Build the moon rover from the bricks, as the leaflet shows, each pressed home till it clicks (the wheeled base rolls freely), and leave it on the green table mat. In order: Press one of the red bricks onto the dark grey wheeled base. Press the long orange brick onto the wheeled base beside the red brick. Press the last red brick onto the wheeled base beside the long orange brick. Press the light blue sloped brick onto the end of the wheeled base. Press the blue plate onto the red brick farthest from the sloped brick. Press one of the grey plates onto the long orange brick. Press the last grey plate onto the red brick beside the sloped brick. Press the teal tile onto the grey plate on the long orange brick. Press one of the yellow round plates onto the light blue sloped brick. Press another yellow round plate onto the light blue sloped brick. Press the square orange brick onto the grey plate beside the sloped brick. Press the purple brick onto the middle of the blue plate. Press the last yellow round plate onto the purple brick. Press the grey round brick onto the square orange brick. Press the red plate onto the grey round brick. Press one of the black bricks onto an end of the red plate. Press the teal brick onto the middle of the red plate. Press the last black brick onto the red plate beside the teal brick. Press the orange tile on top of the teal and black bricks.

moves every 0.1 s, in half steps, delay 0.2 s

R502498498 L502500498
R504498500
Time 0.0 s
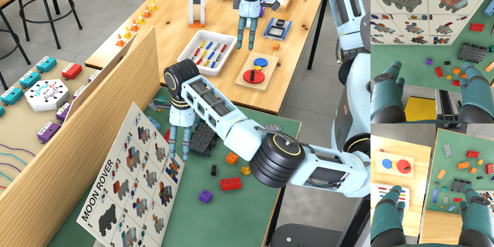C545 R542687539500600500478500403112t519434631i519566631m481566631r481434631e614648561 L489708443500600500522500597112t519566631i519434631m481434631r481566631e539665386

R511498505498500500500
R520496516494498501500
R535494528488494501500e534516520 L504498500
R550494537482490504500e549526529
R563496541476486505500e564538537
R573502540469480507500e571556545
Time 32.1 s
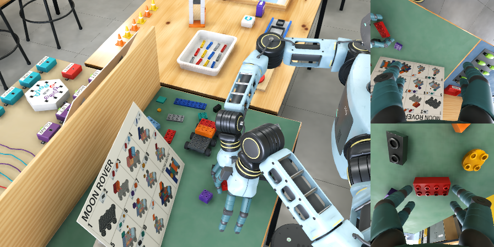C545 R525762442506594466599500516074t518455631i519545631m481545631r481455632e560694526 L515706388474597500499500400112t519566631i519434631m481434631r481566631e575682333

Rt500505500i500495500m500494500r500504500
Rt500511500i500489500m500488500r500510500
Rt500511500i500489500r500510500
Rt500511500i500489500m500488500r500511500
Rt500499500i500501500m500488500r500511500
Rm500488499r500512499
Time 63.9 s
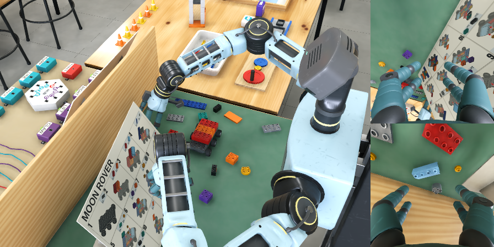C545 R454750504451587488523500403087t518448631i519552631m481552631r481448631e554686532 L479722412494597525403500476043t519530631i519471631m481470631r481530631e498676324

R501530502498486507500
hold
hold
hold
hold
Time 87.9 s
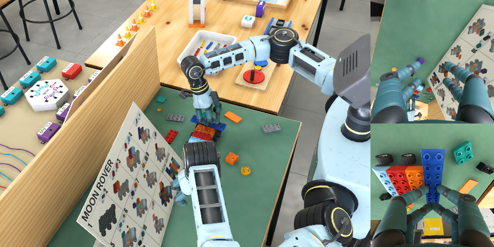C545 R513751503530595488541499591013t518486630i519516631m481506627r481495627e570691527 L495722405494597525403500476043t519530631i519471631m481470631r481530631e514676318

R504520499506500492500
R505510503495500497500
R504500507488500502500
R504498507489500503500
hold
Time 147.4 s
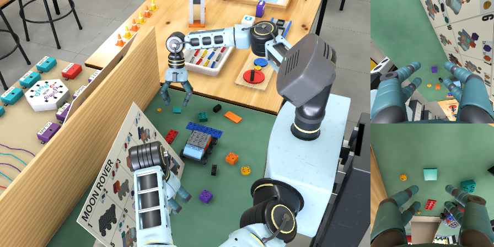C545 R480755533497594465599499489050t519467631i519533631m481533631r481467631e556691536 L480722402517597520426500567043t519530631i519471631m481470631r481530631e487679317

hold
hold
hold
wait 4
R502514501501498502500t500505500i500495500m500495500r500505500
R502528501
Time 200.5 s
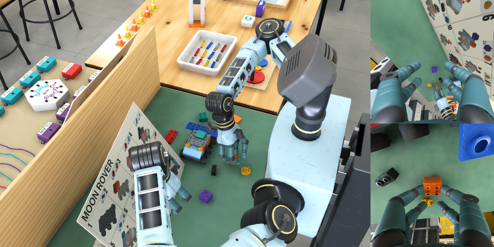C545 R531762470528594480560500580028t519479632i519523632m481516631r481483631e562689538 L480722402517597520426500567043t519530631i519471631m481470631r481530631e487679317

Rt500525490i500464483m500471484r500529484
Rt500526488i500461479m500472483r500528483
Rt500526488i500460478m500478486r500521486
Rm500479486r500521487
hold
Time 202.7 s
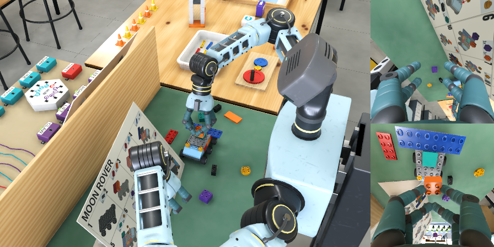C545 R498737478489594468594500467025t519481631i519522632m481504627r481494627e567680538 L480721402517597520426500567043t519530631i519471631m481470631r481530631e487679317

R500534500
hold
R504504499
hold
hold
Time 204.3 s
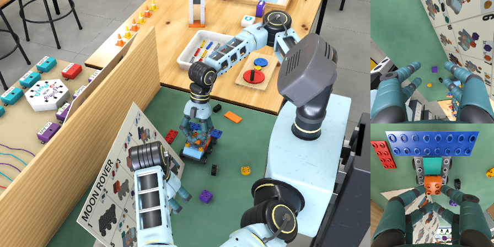C545 R496745478487594469592499460025t519481631i519522632m481504627r481494627e566682539 L480721402517597520426500567043t519530631i519471631m481470631r481530631e487679317

R502506501
R502506499
R504508499
R502510499
R502512499t500524489
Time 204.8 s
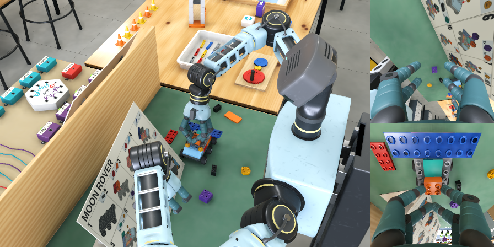C545 R496747479488594469591499460025t519481631i519522632m481504627r481494627e565682538 L480721402517597520426500567043t519530631i519471631m481470631r481530631e487679317

R501514498
R501516498
hold
hold
R504506501
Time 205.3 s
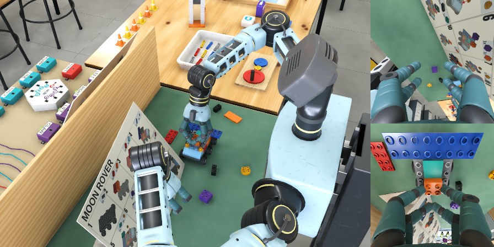C545 R496748478488595470591499460024t518481631i519522632m481504627r481494627e564682538 L480721402517597520426499567043t519530631i519471631m481470631r481530631e487679317

R504500501
hold
hold
hold
hold
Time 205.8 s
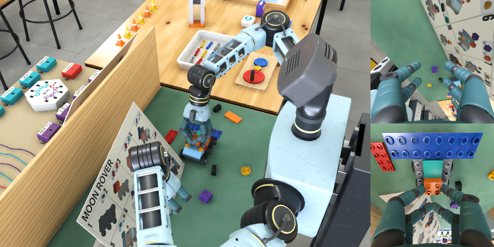C545 R496748478488595470591499460024t518481631i519522632m481504627r481494627e564682538 L480722402517597520426500567043t519530631i519471631m481470631r481530631e487679317

R502500499t500513496i500478492m500489494r500511494
Rt500501500i500501500m500499500r500499500
Rt500498500i500502500m500502500r500498500
R502494499t500496500i500504500m500504500r500496500
R503476495500498500500t500490500i500509500m500516502r500486502
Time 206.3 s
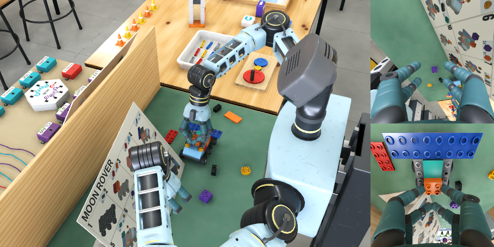C545 R496748478488594470591499460027t518480631i519524632m481505627r481493627e564682538 L480721402517597520426500567043t519530631i519471631m481470631r481530631e487679317

R504458486500490500500t500481499i500516499m500525503r500477503
R510460457500466500500t500487500i500510499m500524503r500477503
R518476426500440500500t500494500m500517502r500484502
R522498400498420501500m500510501r500491501
R526512390498412501500i500499500e409496460
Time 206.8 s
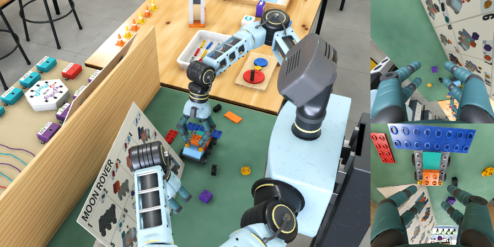C545 R497742473493595468597499474057t518463631i519537631m481531630r481469630e561680537 L480721402517597519426500567043t519530631i519471631m481470631r481530631e487679317

R527520388496408501500r500497500e402500450
R528522390496408501500
R528522390496408501500
R527524392496408501500
R525528395496410501500
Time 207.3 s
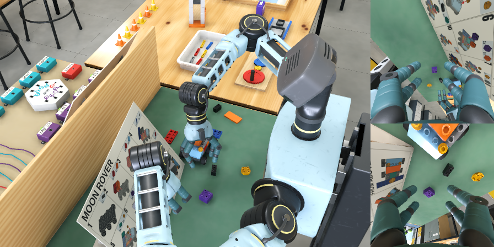C545 R502745452512594469595499532056t518464631i519536631m481536631r481464631e545679529 L480721402517597519426500567043t519530631i519471631m481470631r481530631e487679317

R522534404496418501500
R518542432498440501500
R511544461498466501500
R507532488
R504518499
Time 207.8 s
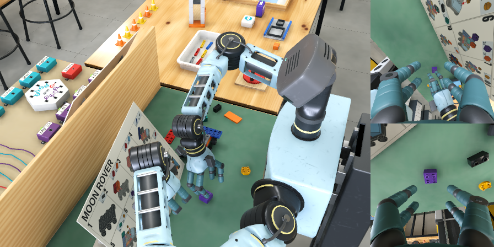C545 R507752433528594479561499579056t518464631i519536631m481536631r481464631e526684512 L480722401517597520426500567043t519530631i519471631m481470631r481530631e487679317

hold
hold
hold
hold
R502498501
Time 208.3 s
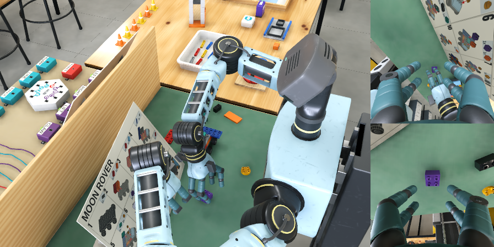C545 R507755432528594480559500581056t518464631i519536631m481536631r481464631e524687510 L480722402517597520426499567043t519530631i519471631m481470631r481530631e487679317

hold
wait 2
R503516503t500505500i500495500m500495500r500505500
R502532506
R502540506t500505500i500495500m500495500
R501536504i500496500m500496500r500504500
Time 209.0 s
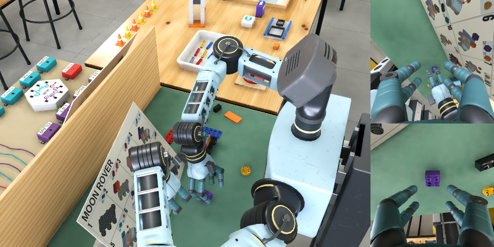C545 R507756432528594480559500581052t518466631i519534631m481534631r481466631e524687510 L480722402517597520426499567043t519530631i519471631m481470631r481530631e487679317

R502524501t500510498i500485497m500485497r500515497
R502512501t500504499i500494499m500495499r500505499
Rt500499500i500502500m500502500r500499500
hold
Rt500497501i500505501m500505501r500495501
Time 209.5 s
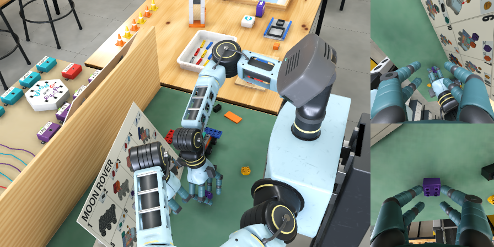C545 R507762433528594480559500581033t518474630i519523630m481523630r481476630e524690510 L480722402517597520426500567043t519530631i519471631m481470631r481530631e487679317

hold
hold
Rt500506500i500494500m500495500r500505500
Rt500512500i500488500m500488500r500511500
Rt500512500i500488500r500511500
Ri500490500m500489500r500511500
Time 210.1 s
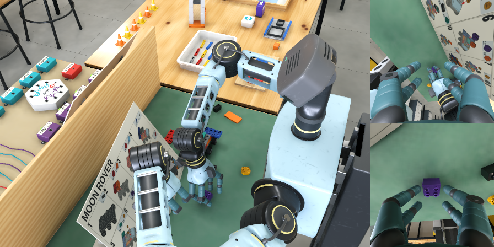C545 R507762433528594480559500581033t518476631i519525631m481525631r481474631e524690510 L480722402517597520426500567043t519530631i519471631m481470631r481530631e487679317

Rt500499499i500501499m500495500r500504500
Rt500499499i500501499m500496500r500504500
Rt500508498i500489497m500494498r500506498
Rt500518494i500474491m500481491r500519492
Rt500526489i500463482m500471482r500529483
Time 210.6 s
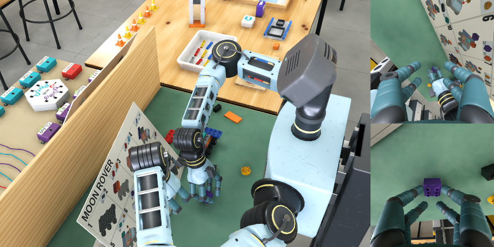C545 R507762433528594480559500581028t518478631i519523631m481514631r481485630e524690510 L480722402517597520426500567043t519530631i519471631m481470631r481530631e487679317

Rt500526488i500461479m500474483r500526483
Rm500479487r500521487
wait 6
R504478505500498500500
R504454513500490500500
R504436543500470500500
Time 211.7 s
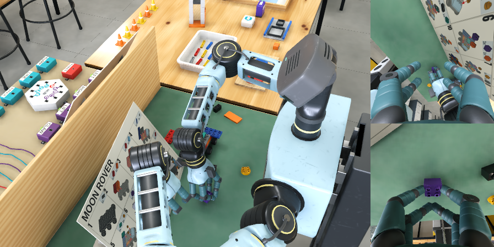C545 R507762433528594480559500581025t518481630i519522631m481504626r481494627e524690510 L480722402517597520426500567043t519530631i519471631m481470631r481530631e487679317

R506434571500444500500e526466530
R508438598500424500500
R508444610500414500500
R505448617500408500500
R504450620502406499500
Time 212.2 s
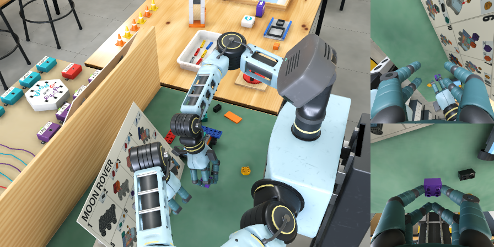C545 R507751443531594487537501593025t518481630i519522631m481504626r481494627e528685515 L480722402517597520426499567043t519530631i519471631m481470631r481530631e487679317

R504450620502406499500
R502450620502406499500
R500450621503406497500e548474536
R500450621504406499500e555458532
R497450618504406499500e565446531
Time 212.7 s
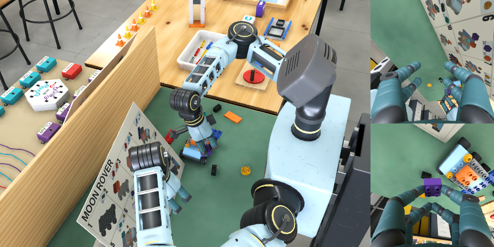C545 R508740470531594510466501594025t518481630i519522631m481504626r481494627e539680525 L480722402517597520426499567043t519530631i519471631m481470631r481530631e487679317

R499454615502408499500e571452529
R498476605502416499500e567478530
R499506588502428499500e557502529
R499542559502452499500
R500564529502474499500
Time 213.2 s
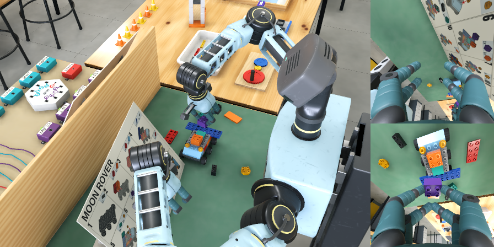C545 R507731492520594526419500559025t518481630i519522631m481504626r481494627e551673531 L480722402517597520426499567043t519530631i519471631m481470631r481530631e487679317

R501570510
R502560501
R502540499
hold
hold
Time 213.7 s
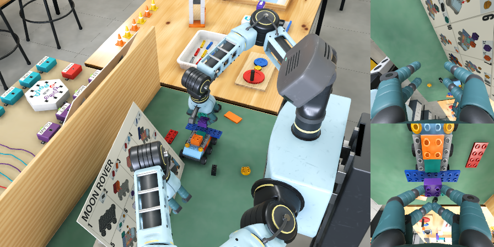C545 R506743500514594531408501540025t518481630i519522631m481504626r481494627e554678534 L480722402517597520426500567043t519530631i519471631m481470631r481530631e487679317

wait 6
Rt500524490i500461478
hold
hold
R504502499501500504500
R506504500504500507500
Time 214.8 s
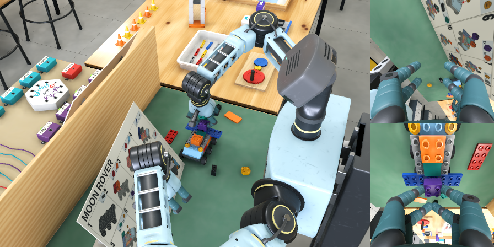C545 R506745500514594531408500540025t518481630i519522631m481504626r481494627e554679534 L480722402517597520426500567043t519530631i519471631m481470631r481530631e487679317

R506508500
R504510499
R502510499
R502508499
R502506499
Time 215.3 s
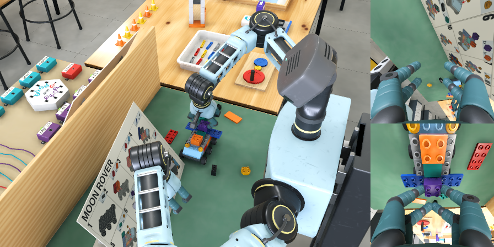C545 R506747500511594533408497540025t518481630i519522631m481504626r481494627e554679534 L480721402517597520426500567043t519530631i519471631m481470631r481530631e487679317

R502508499
R502510499
R502512501
R502514501
R503516503
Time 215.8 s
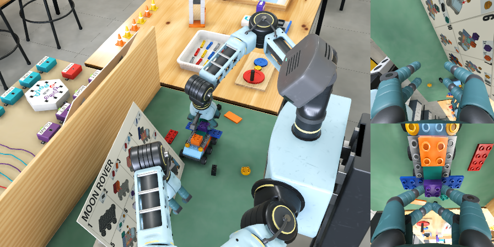C545 R506748499511594533409497540025t518481630i519522631m481504626r481494627e554680534 L480721402517597520426499567043t519530631i519471631m481470631r481530631e487679317

hold
R505510503500500500500
R502506501
R502500501
hold
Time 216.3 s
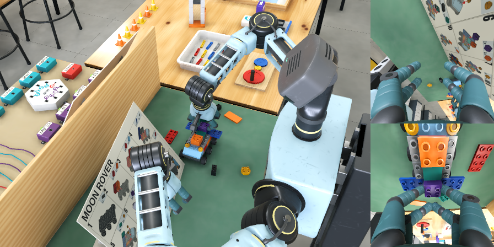C545 R506748499510594532409496540024t518481630i519522631m481504626r481494627e554680534 L480722402517597520426499567043t519530631i519471631m481470631r481530631e487679317

R504500501
hold
hold
R502500499t500518494i500469486m500484491r500516491
Rt500506498i500489496m500495497r500506497
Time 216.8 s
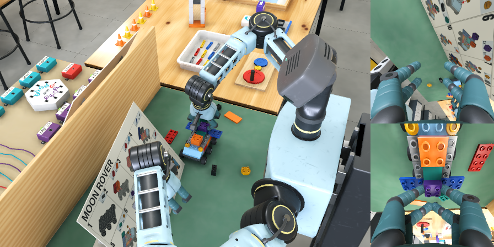C545 R506748499511594532409497540025t518481630i519522631m481504626r481494627e554680534 L480722402517597520426500567043t519530631i519471631m481470631r481530631e487679317

R502498499t500499500i500501500m500501500r500499500
R502494499t500497500i500503500m500503500r500497500
R502476499t500495500i500504500m500504500r500495500
R506454498500502500500t500485500i500513500m500521503r500480503
R518440484502514499500t500488500i500511500m500522504r500479504
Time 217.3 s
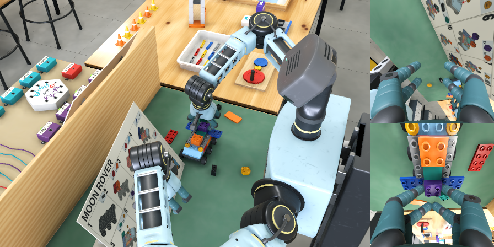C545 R506748499511594532409497540030t518478631i519525631m481507627r481492627e554680534 L480721402517597520426500567043t519530631i519471631m481470631r481530631e487679317

R537442464503530497500t500493500i500506499m500520503r500481503e495468491
R560470436505552494500m500512501e476474482
R579502416506570492500i500499500r500494501e462486478
R592526402507584489500t500501500e453500476
R597538398505588488500e456510478
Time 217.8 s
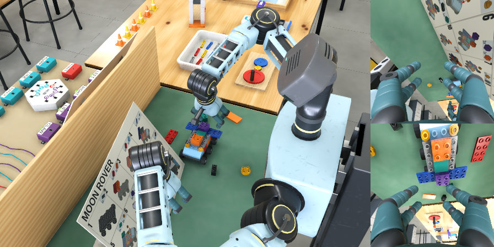C545 R515739491520593530421497561051t518466631i519534631m481531630r481469631e552675532 L480721402517597520426500567043t519530631i519471631m481470631r481530631e487679317

R599540396504590486500m500501501r500499500e458514479
R597540398502590487500
R592544402500586487500
R582548411499576490500
R560550436498554492500
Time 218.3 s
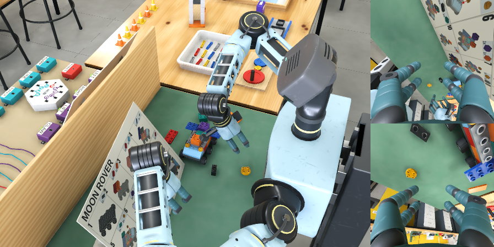C545 R533746471540590516466498594050t518467631i519533631m481533631r481467631e545676528 L480721402517597520426500567043t519530631i519471631m481470631r481530631e487679317

R535548465496532495500
R516536485
R507520494498506499500
R504506499
hold
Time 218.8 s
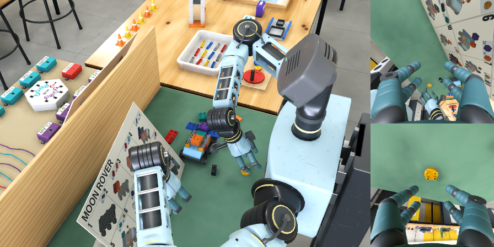C545 R542755461547588502496500600050t518467631i519533631m481533631r481467631e541683527 L480722402517597520426500567043t519530631i519471631m481470631r481530631e487679317

hold
hold
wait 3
R500516500t500505500i500495500m500495500r500505500
R498530499
R498540499498502501500t500505500i500495500m500495500r500505500
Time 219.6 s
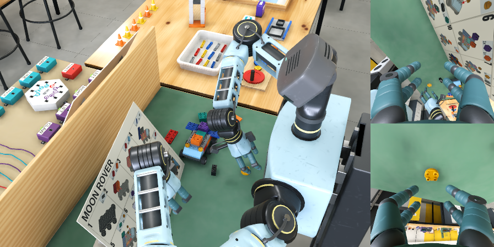C545 R542756461547588502497500600048t518468631i519533631m481532631r481468631e541683527 L480721402517597520426500567043t519530631i519471631m481470631r481530631e487679317

R498536501t500503500i500494499m500494499r500506499
R502524499t500510498i500484496m500484496r500515496e494504495
R502512499501500502500t500501500i500499500m500499500r500501500e494498495
Rm500503501r500497501
hold
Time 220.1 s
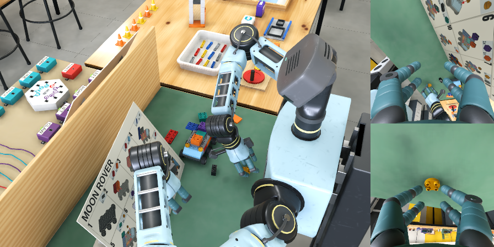C545 R541762460548588501498501600028t518477630i519521630m481521630r481479630e540686527 L480722402517597520426500567043t519530631i519471631m481470631r481530631e487679317

R502500501
R502500501m500502500
Rt500512500i500488500m500487500r500512500
Rm500487500
Rt500512500i500488500m500487500r500513500
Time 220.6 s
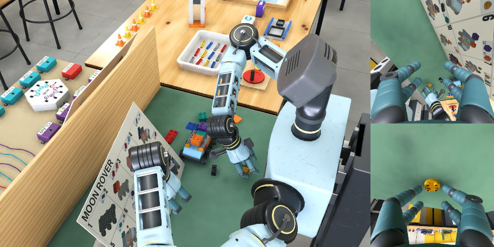C545 R541763460547588501497500600036t518474631i519526631m481526631r481474631e539686526 L480722402517597520426500567043t519530631i519471631m481470631r481530631e487679317

Rt500503499i500495498m500495498r500505498
Rt500509496i500484493m500485493r500515493
Rt500516492i500474486m500476486r500524487
Rt500518491i500472485m500476486r500524486
Rt501512494i500481491m500490495r500510495
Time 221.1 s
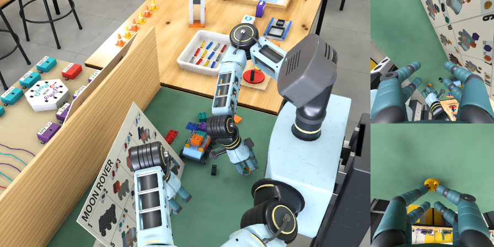C545 R541763460547588501497500600013t518485630i519515630m481508628r481492628e539686526 L480722402517597520426499567043t519530631i519471631m481470631r481530631e487679317

Rt501509496i500485494m500495498r500505498
R502498499
hold
hold
hold
